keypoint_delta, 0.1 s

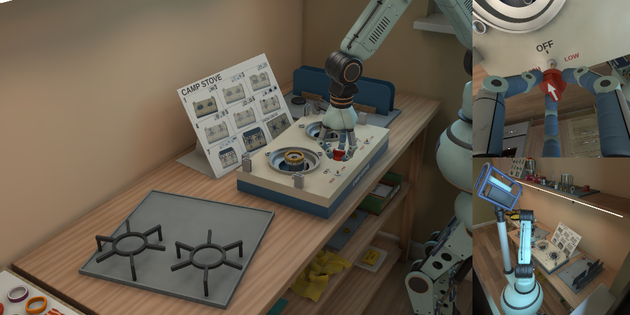R 256 749 1327, 0 100 0, 99 0 10, 28, tips 0 -20 146, 20 12 146, -20 12 146. Base. Camera 1714, -2 49 87, 100 4 0

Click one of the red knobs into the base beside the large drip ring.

R500507500515500502485500498t500517492i474488485m525488486 B500500500
